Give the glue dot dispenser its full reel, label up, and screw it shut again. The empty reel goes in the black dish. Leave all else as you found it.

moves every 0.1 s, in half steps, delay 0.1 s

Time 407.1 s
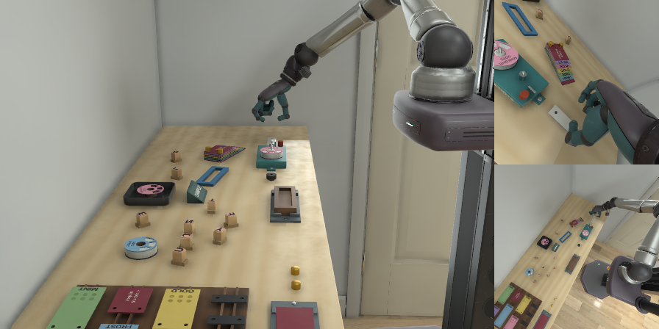C519 R517622684500600500401500489025t516519606i516574607m506543575r490540566l479539559e604519651

R502556512502532500500m500500499
R503540504502526500500
hold
hold
hold
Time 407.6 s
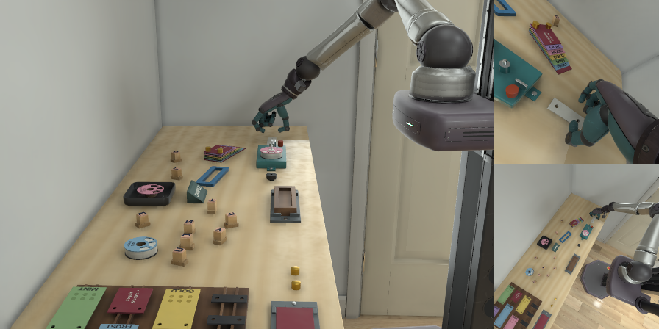C519 R518630686500600500400500505025t516519606i516574607m506543574r490540566l479539559e602521652

hold
R500500498
R500512498500504502500
R499526496500508500500
R501536496
R501538496
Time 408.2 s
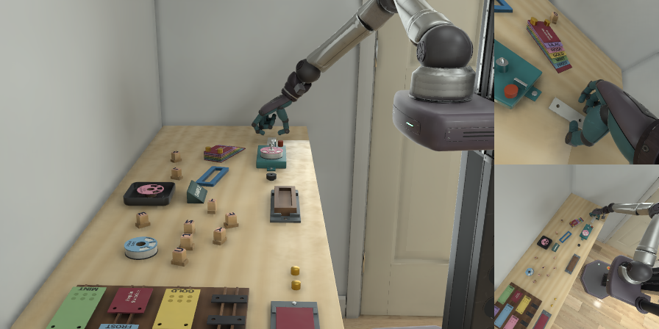C519 R517633686500600500400500508025t516519606i516574607m506543574r490540566l479539559e601523652

R502532498
R502524498
hold
hold
hold
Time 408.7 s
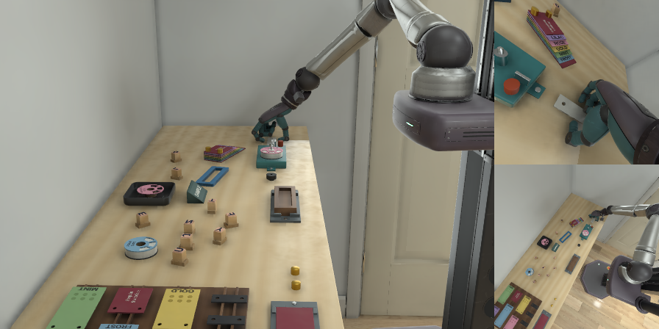C519 R517638686500600500400500509025t516519606i516574607m506543574r490540566l479539559e601526653

hold
Rt501504500i501495500
hold
Ri500495500
Rt500502500i500495500
Rt500503500i500496500
Rt500503500i500495500
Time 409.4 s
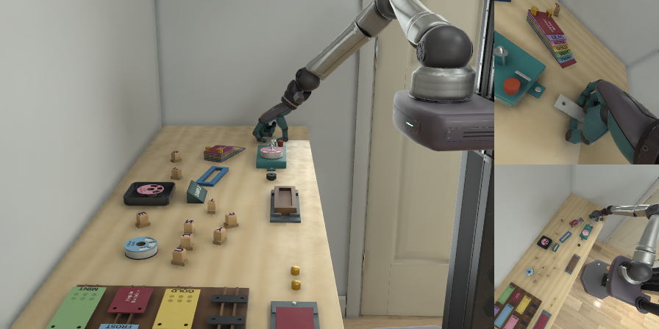C519 R517638685500600500400500509016t517524606i517567607m506543574r490540566l479539559e601526653

Rt500503500i500496500
Rt500501500i500500501
Rt500501499i500499499
Rt501503498i501497498m500500497r500500497l501500497
R502498498
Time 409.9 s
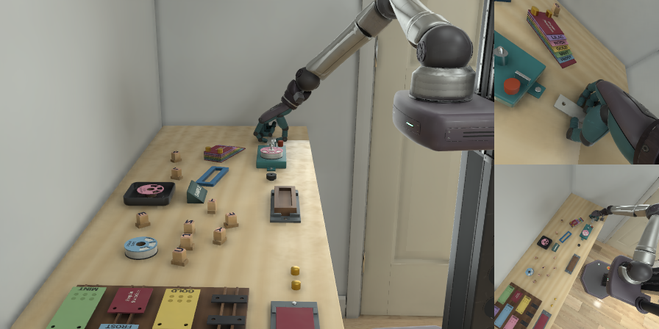C519 R518638685500600500400500509013t517526606i518565607m506543573r490540565l479539559e601526653

R502490498t500503499i500495499m500500497r500500497
R502484498i500495499m500500497r500500497l500500497
R500476500m500500497
R500470500i501495498m500500497r500500497
R500462500m500500497r500501497l500501498
